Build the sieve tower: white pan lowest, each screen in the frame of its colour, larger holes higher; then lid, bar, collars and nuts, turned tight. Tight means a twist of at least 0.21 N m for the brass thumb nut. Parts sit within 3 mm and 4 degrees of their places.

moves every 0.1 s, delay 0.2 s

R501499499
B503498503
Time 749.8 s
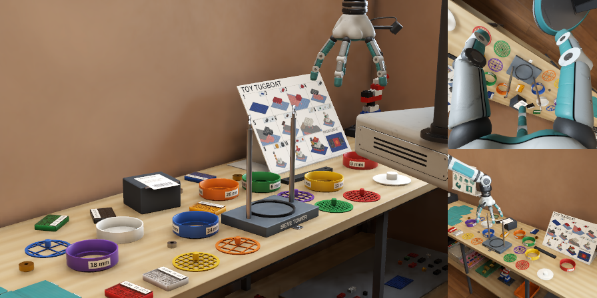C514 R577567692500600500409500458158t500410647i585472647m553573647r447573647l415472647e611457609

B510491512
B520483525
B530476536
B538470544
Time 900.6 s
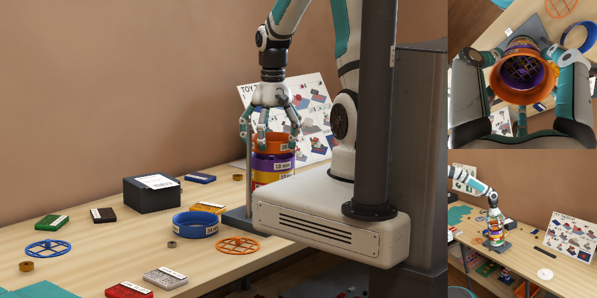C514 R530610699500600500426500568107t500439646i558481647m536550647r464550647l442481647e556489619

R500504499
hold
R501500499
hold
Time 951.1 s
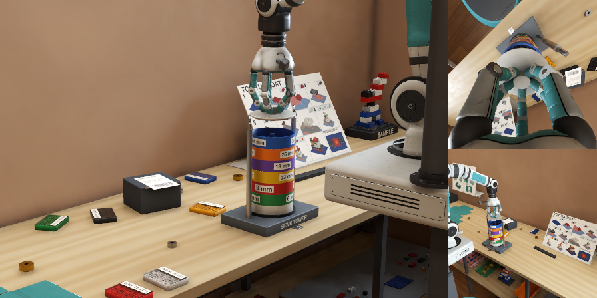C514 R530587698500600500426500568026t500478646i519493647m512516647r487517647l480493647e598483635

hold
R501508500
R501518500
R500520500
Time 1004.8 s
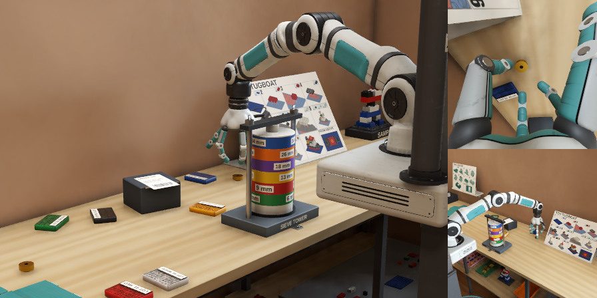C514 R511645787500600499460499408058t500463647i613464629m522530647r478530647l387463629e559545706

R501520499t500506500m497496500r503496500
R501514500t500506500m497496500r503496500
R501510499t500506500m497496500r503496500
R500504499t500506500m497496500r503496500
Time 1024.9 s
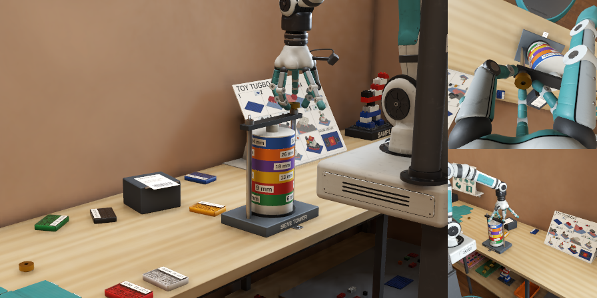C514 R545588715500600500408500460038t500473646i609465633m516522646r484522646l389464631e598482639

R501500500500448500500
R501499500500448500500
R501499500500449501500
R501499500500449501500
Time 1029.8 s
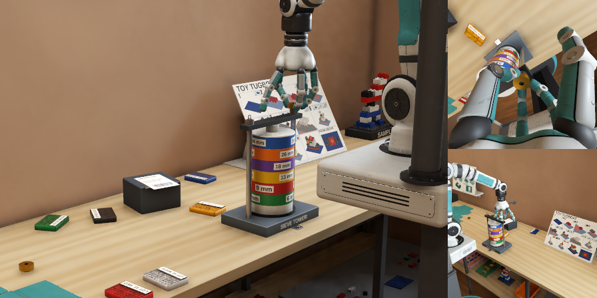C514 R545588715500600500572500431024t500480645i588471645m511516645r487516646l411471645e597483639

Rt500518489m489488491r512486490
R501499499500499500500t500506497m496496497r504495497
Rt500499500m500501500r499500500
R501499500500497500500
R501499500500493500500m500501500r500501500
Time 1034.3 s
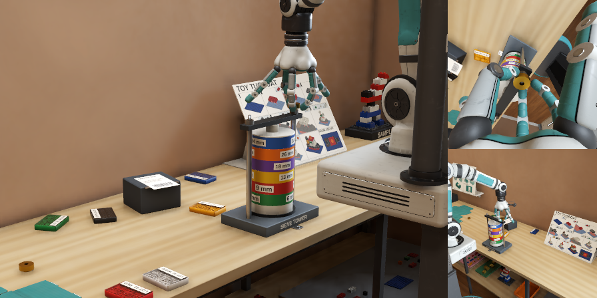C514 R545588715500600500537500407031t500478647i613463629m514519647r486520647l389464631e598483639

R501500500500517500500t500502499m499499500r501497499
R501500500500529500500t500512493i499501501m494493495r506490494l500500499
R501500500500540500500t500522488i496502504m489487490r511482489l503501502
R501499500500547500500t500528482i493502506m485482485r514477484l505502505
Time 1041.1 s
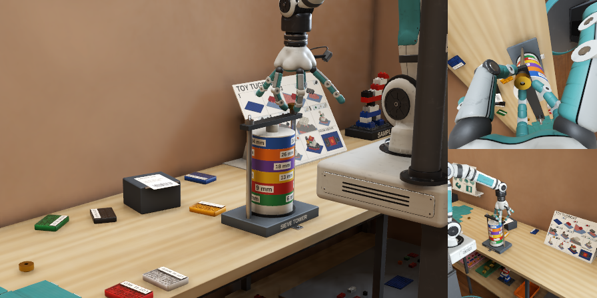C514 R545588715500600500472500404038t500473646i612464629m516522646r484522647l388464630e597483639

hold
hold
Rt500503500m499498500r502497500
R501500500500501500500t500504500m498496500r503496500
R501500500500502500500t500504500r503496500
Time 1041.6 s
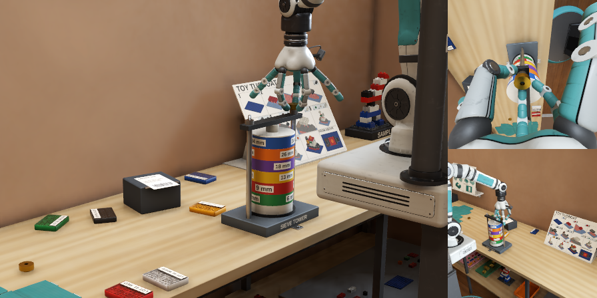C514 R545588715500600500480500402038t500473646i612464629m516522646r484522647l388464630e597483639

Rt500504500m497496500r503496500
R501499500500503501500t500504500m497496500r500499499
R501499500500507501500t500504500m500501500r500500499
R501500500500517500500t500504498m497497498r504495498
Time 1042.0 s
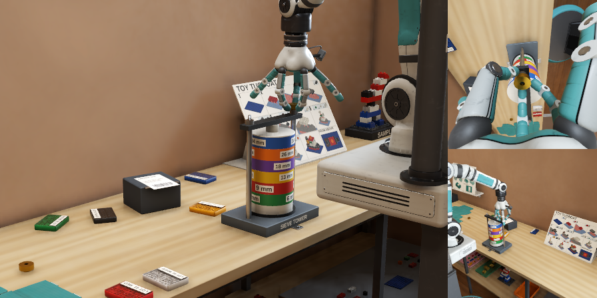C514 R545589715500600500478500402029t500478646i612464629m514519647r487519647l388464630e597483639

R501500500500528500500t500513492i496501503m492490493r509487493l503501503
R501500500500539500500t500517489i494502505m488485490r511484490l506502505
R501499500500547500500t500519488i494502505m487484489r512483489
R501499500499549500500t500520487i494502505m486483488r513482488l506502505
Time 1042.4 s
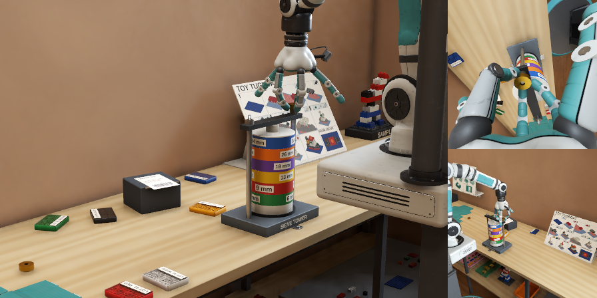C514 R545589715500600500447500415026t500480646i610464631m514518646r488518647l389464631e597483639

R501499500499550500500t500522486i494502505m485482487r514481487l506502505
R501498500500550499500i494502504l506502505
R501498500500550499500i494502504l506502504
R501499501500550500500i493502504l503501502
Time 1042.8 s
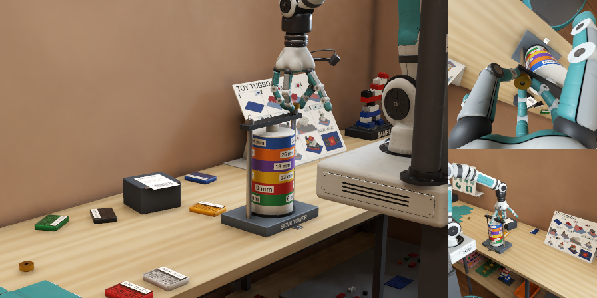C514 R545589714500600499406499466025t500481645i604466636m513517646r488517646l395466636e597483639

R502499501500551500500i493502504l502500501
R502498500500551500500i493502504l503501502
R501498501500550500500
R501499501500550500500i495501503l503501502
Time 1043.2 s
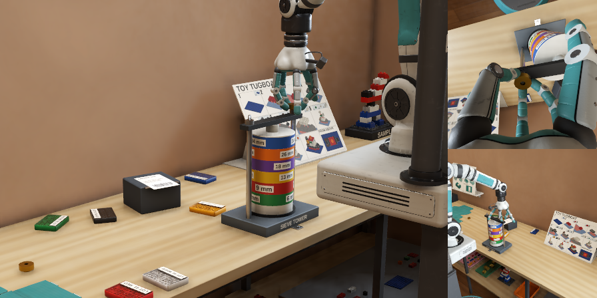C514 R545589714500600499413500550025t500481645i595469642m514517646r489517646l401468640e597483639

R502498501500550500500
R502498501500550500500
R501498501500550500500
R501498501500550500500i499501500m483483486r512482488
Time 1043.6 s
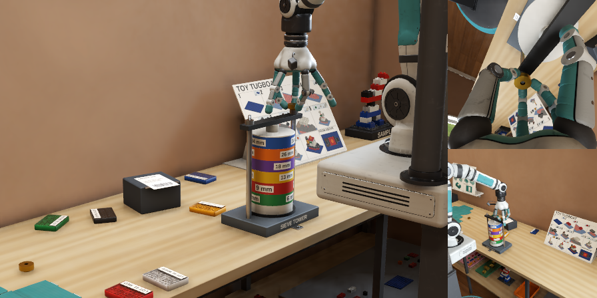C514 R545589714500600500464500593025t500480645i591470644m514517646r489517646l404469642e597483639

R502498501500551500500
R502498501500551500500
R501498501500550500500
R501498501500550500500t500524485m483484487r508480488
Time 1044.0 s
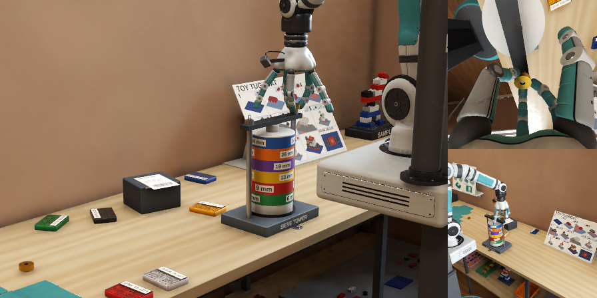C514 R545589714500600500548500588025t500480645i589471645m514516646r490517646l404469642e597483639

R503498500500547500500m483488488r506478487
R503498500500530500500m482489489r504476488
hold
Rt501523485m481491489r503475488
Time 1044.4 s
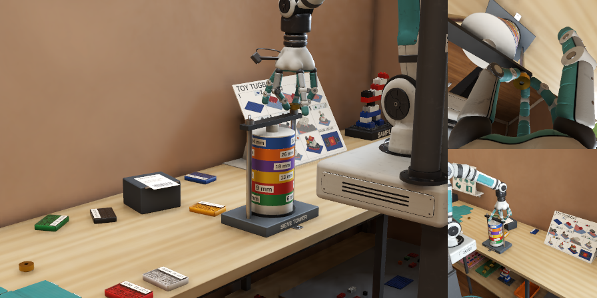C514 R545589715500600500593500536023t500480645i589471645m515512645r494520646l404469642e597483639

hold
Rt501518489m489491492r505482490
Rt500506497m495498498r501493498
R502497499t500499500m500501500r499500500
Rr499500500
Rm500501500r499500500
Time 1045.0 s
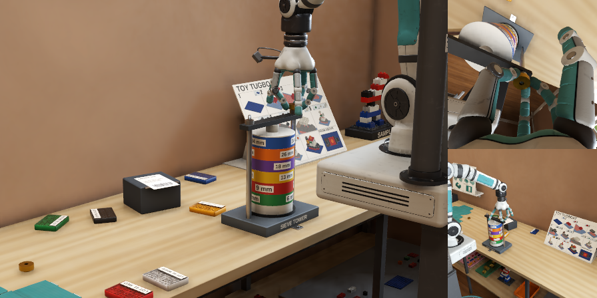C514 R545589715500600500594501533025t500479646i589471645m516512645r494520646l404469642e597483639

Rt500500499r499500499
Rt500498499i502499499m501503499r497502499l499500499
Rt500493500i509497495m503508500r492506500l494498496
R501498500t500489501i513496493m504512501r489507501l490497493
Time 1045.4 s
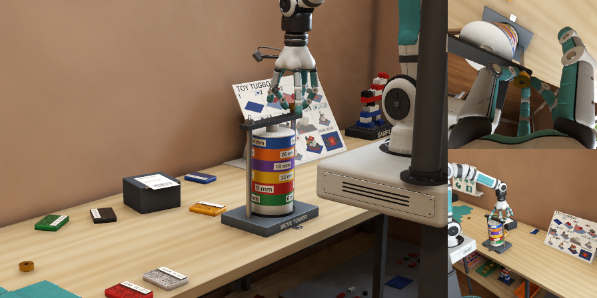C514 R545588715500600500595500533029t500477646i589471645m516514645r493522646l404469642e598483639

R501495500t500492501i517494490m503510502r491505501l489496492
R501491500i514495491r494502500l491497493
R501484500i510497492r497500500l493498494
R502479500i505498495l495498495
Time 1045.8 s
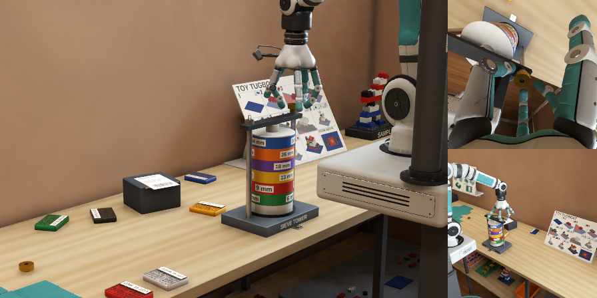C514 R545586715500600500595500533049t500467646i607465635m520525646r482527646l393465634e598482638

R502480500i504499497m500501500
R501484500l496499496
R500491500l497499498
hold
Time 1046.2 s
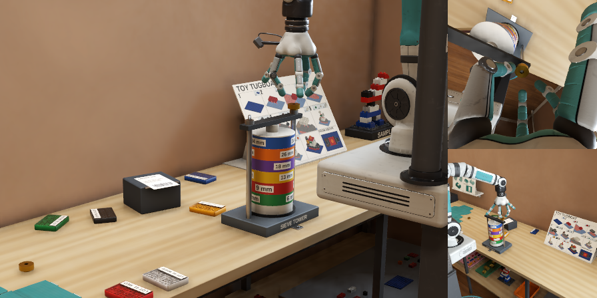C514 R545578715500600500595500533050t500467646i613463629m520526647r481527646l391464633e600482635

R501499500i502499498l497499497
Ri502499498
B500501500
B499507500
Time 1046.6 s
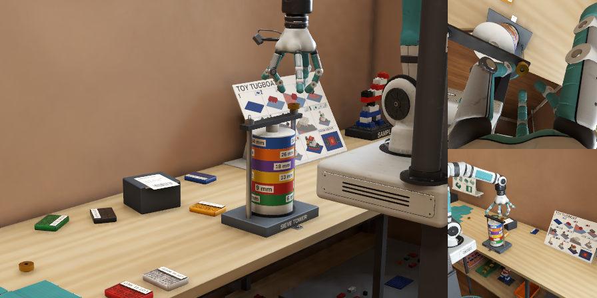C514 R545577715500600500595500533050t500467646i612464630m520526647r481527646l388464630e600482635

B498518500
B497530500
B497540501
B496548501
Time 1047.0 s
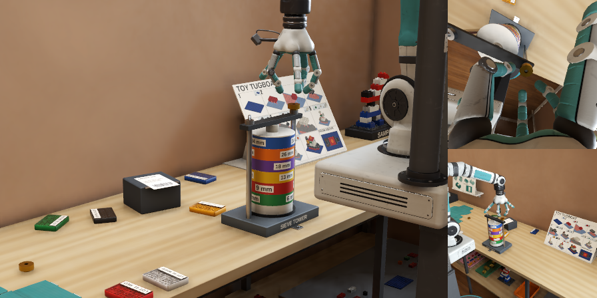C514 R541577709499600499595501533050t500467646i613463629m520526647r481527646l387463629e596482629

B495553500
B495554500
B496551500
B496546500
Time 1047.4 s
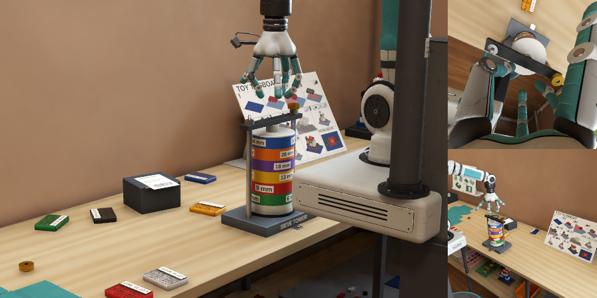C514 R527577690500600500594500533050t500467646i613463629m520526647r481527646l387463629e582482611

B497538500
B498528500
B499516500
hold
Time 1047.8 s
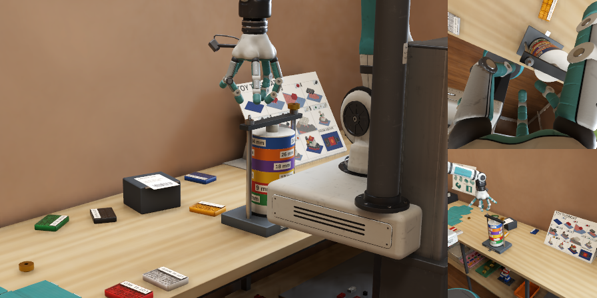C514 R516577676500600500594500533050t500467646i613463629m520526647r481527646l387463629e571482597

hold
hold
hold
hold
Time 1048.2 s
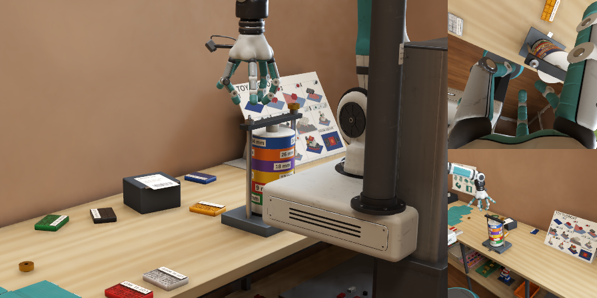C514 R516577676500600499594501533050t500467646i613463629m520526647r481527646l387463629e571482596

hold
hold
hold
R492503496500496500500t500497500m502503500r498502500
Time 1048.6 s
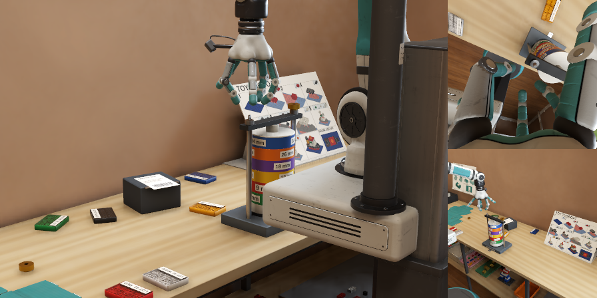C514 R515577675500600500594500533050t500467646i613463629m520526647r481527646l387463629e571482596

R481506491500492500500t500493500m504506500r496505500
R471510486500487500500t500493500m504506500r496506500
R464512483500483500500
R462513482500482500500
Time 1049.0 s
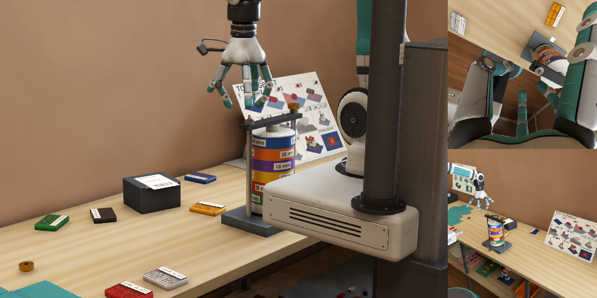C514 R508580672500600500590500544061t500461646i613463629m523531647r478531646l387463629e568482598

R463513483500482501500r499501500
R464512483500482501500
R465512483500481501500
R466512484500481501500
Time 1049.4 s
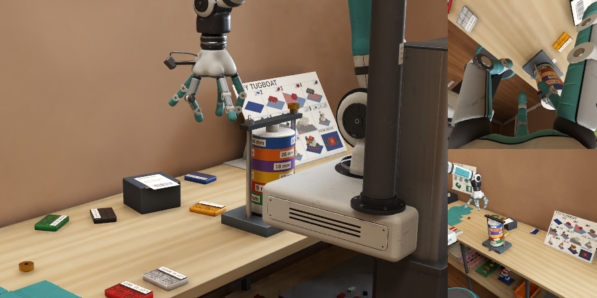C514 R490586664501600500574499567065t500459646i613463629m524533647r476533646l387463629e561483603

R467511485500482501500
R467511485499482501500
R468511484499482501500
R469510484500482500500
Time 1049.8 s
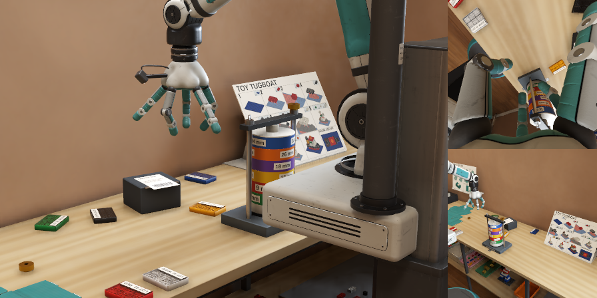C514 R475592656500600500552500586065t500459646i613463629m524533647r476533646l387463629e552486607

R469510485500482500500
R469510485500482501500
R469510486500481501500
R469510486500481501500
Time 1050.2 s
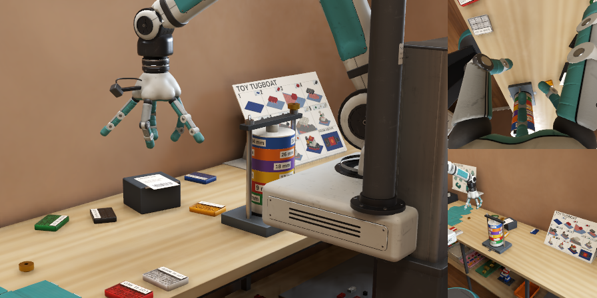C514 R460597649501600500526500597065t500459646i613463629m524533647r476533646l387463629e542489609

R469511485499482501500
R469510485499482501500
R469510485500482501500
R469510485500482501500
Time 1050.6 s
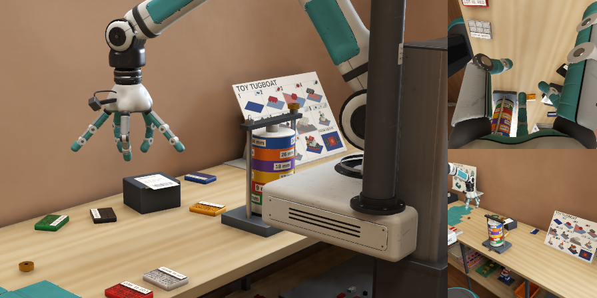C514 R447601643501600500500500600065t500459646i613463629m524533647r476533646l387463629e533493610

R469510485500482501500
R469510485500482500500
R469511485500482500500
R468511485500481501500
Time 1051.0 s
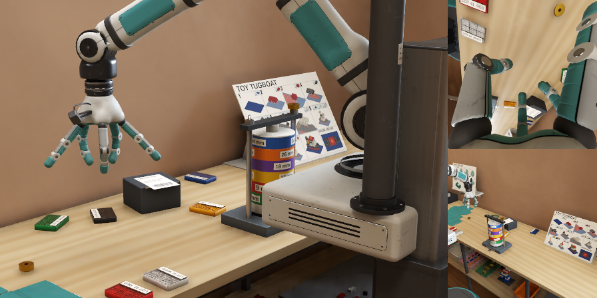C514 R431607636501600500469500595065t500459646i613463629m524533647r476533646l387463629e519501609

R467511485500481501500
R467511484500482501500
R466511484500482501500
R466512483500482501500
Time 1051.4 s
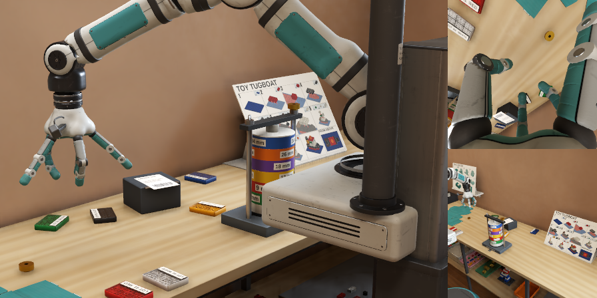C514 R415612629501600500443500582065t500459646i613463629m524533647r476533646l387463629e508512608

R466515484500482501500
R469521485500482500500
R474529487499482500500
R482537491499483501500
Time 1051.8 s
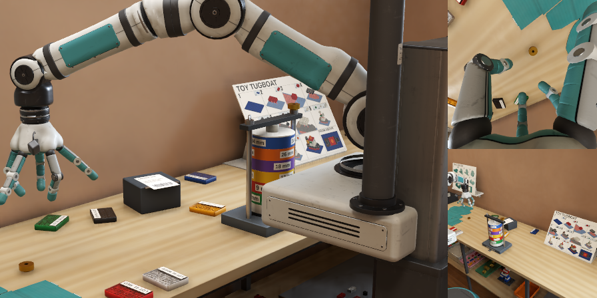C514 R400620621501600500422500563065t500459646i613463629m524533647r476533646l387463629e496527606

R491539496500486501500
R498532499500492501500
R501523500500497501500
R502511500
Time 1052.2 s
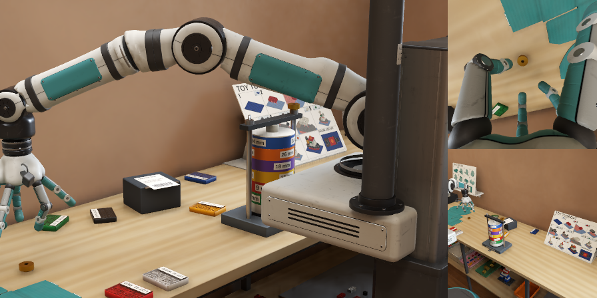C514 R394637619501600500411501545065t500459646i613463629m524533647r476533646l387463629e490540605

hold
R501498500
hold
hold
R502499500
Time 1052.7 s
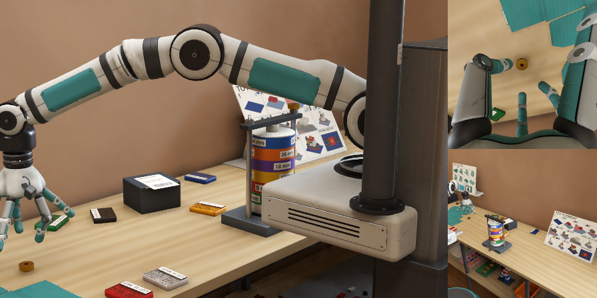C514 R394640619500600500411500545065t500459646i613463629m524533647r476533646l387463629e489542605

hold
R502503500t500503500m498497500r502497500
R502511500t500505500m497496500r503496500
R502519500m497496500
R502524500t500505500m497496500r503496500
R502525500t500505500m497496500r503496500
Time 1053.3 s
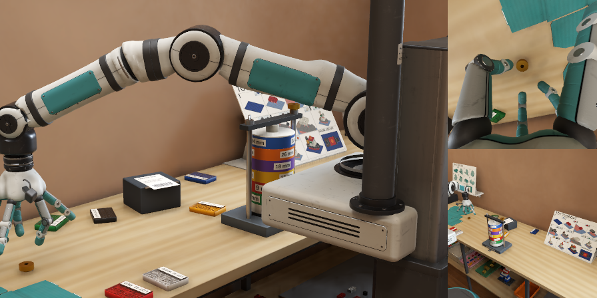C514 R395643619501600500411501545059t500463646i613463629m522530647r478530646l387463629e489544606

R501521500m497496500r503496500
R501516500t500505500m497496500r503496500
R502512500t500504500m497496500r503496500
R502507500t500504500m497496500r503496500
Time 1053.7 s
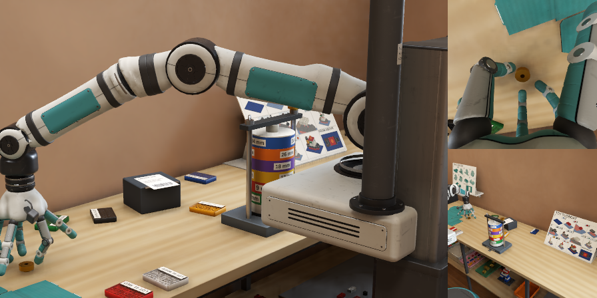C514 R395654619501600500411501545048t500468646i613463629m519526647r481526646l387463629e487550606

Rt500504500m497496500r503496500
Rt500504500m497496500r503496500
R501499500t500504500m497496500r503496500
Rt500505500m496496500r503496500
